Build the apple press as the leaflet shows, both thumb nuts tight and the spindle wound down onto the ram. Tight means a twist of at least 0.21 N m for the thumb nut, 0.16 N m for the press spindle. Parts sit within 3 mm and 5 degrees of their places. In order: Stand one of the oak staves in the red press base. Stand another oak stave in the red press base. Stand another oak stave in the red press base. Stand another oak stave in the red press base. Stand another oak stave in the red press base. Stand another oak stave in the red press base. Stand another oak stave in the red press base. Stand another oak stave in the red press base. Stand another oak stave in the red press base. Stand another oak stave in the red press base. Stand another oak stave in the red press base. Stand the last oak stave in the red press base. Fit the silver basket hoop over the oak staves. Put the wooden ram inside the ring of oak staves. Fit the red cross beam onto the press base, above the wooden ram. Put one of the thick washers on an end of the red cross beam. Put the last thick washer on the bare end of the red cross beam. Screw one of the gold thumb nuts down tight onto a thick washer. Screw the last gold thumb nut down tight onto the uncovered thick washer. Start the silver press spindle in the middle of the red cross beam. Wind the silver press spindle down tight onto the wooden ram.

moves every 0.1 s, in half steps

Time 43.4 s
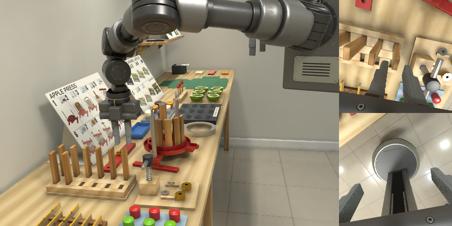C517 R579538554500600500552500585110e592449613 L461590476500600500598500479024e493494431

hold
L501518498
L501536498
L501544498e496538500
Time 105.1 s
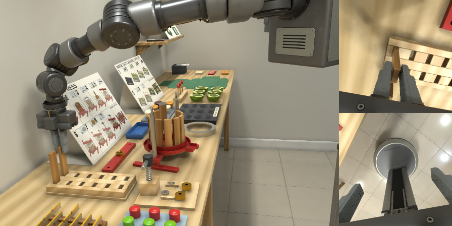C517 R597518553500600500582500557110e633430602 L410599487500600500598500478010e468504474

hold
hold
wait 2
L500468500
L500434500
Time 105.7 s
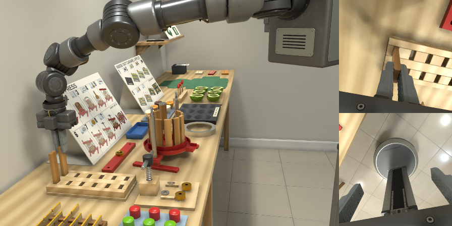C517 R597519553500600500582500557110e633430602 L410597487500600499598500478009e468502473

L504404502
L510392507500504500500
L527392518500512500500
L546402530501520498500
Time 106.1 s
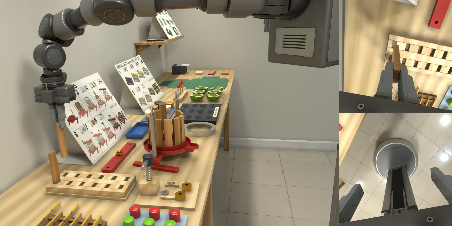C517 R597518553500600500582500557110e633430602 L412576489499600500597501475009e467486465

L564418545501526498500
L577432555499532497500
L585448560498538499500
L590462564500540500500
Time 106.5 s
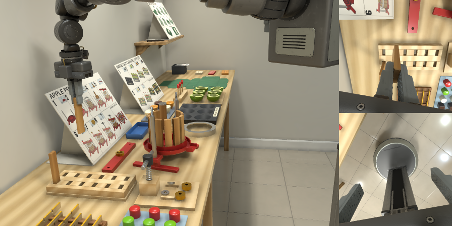C517 R597518553500600500582500557110e633430602 L427562499499600500589501454009e468476457

L591472567501540498500
L595474569499540497500
L595476569499542497500e504472526
L593476568501540498500e506468533
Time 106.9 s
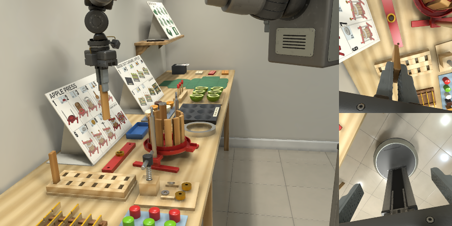C517 R597518553500600500582500557110e633430602 L446556512499600500572501431009e469472459

L595476569501540498500
L595476569501542498500
L595476567499542497500
L595476569499542497500
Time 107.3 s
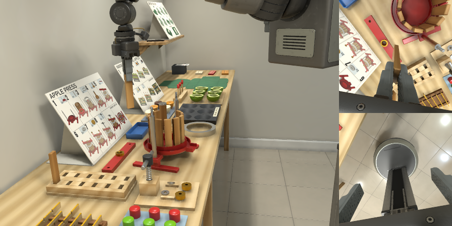C517 R597518553500600500582500557110e633430602 L465551526499600500549500413009e470466468

L593476568501540498500
L593482568500540500500
L589504562500538500500
L579532555501534498500
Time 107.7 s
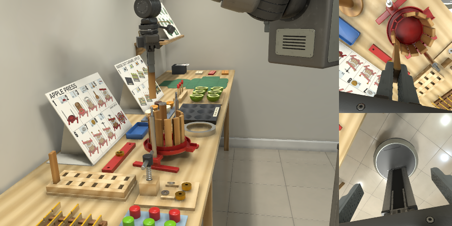C517 R598518553500600500582500557110e633430602 L484548540499600500522500402009e473462483

L550570536501522498500
L522600516
L505616504500502500500
L500614500
